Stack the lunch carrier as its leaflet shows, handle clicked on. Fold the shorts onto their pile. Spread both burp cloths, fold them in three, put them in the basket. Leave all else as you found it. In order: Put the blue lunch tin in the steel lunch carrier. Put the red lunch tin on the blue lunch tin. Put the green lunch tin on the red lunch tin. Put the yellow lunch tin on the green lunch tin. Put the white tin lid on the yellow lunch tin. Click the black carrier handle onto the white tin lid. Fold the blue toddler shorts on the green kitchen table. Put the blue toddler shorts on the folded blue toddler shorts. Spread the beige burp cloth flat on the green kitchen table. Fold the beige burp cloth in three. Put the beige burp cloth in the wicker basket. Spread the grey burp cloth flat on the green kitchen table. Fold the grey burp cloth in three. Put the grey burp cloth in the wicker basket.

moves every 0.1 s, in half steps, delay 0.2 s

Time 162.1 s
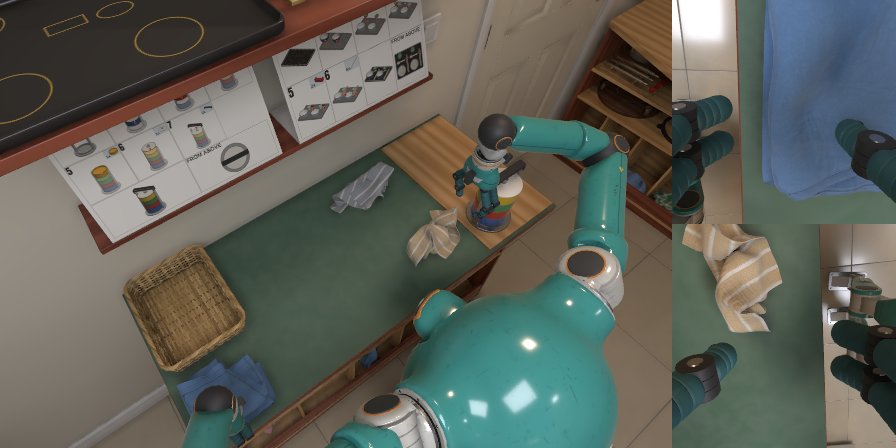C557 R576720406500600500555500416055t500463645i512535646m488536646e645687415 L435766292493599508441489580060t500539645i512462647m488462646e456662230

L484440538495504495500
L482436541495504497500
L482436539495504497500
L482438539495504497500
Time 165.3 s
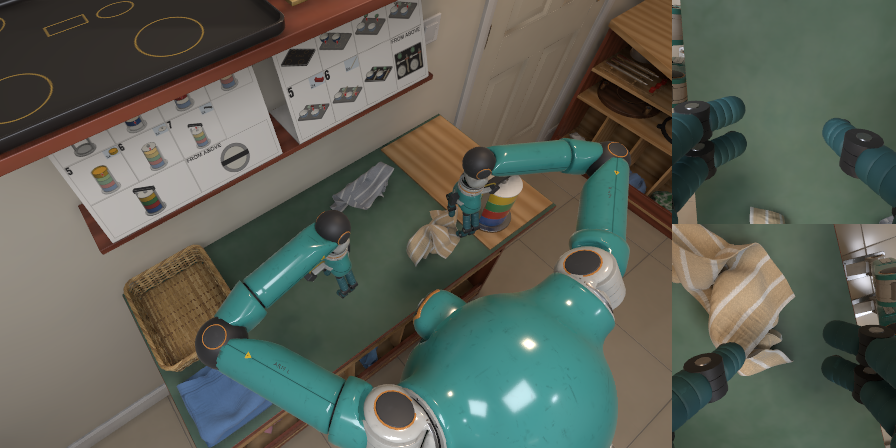C557 R575749409500600500532500405045t500468645i512530646m488530646e649694413 L497745368500600500436500577045t500532646i512470646m488470646e446695315

R499530504500508500500 L578528556502496500500
R499528504500508500500 L578530555
R499528504500508502500 L578532555500498500500
R498526502500506502500 L578534555500498500500
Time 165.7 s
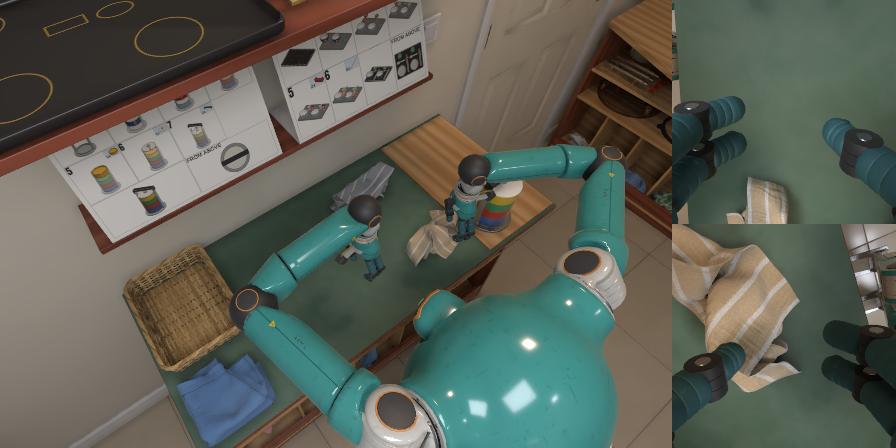C557 R574756411501600500526499404045t500468645i512530646m488530646e649698414 L514750381500600500434500576045t500532646i512470646m488470646e459698331

R498522502500504500500 L575534553502498500500
R498520502500504500500 L575534551502496500500
R498518502502506500500 L572532550
R500516502 L565528545
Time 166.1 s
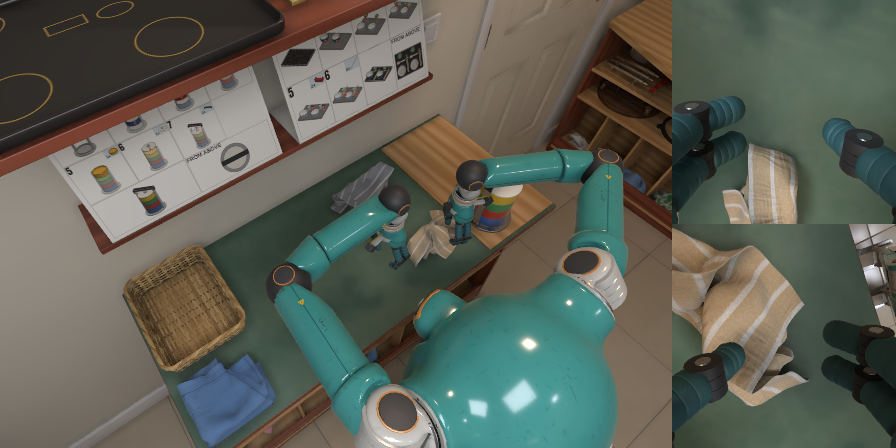C557 R574761411500600500522500403045t500468645i512530646m488530646e649701413 L531758392499600500433500574045t500532646i512470646m488470646e475702344

R500514502500504500500 L551522536502498500500
R498514502 L536518525
R498508500500502500500 L519510512
hold
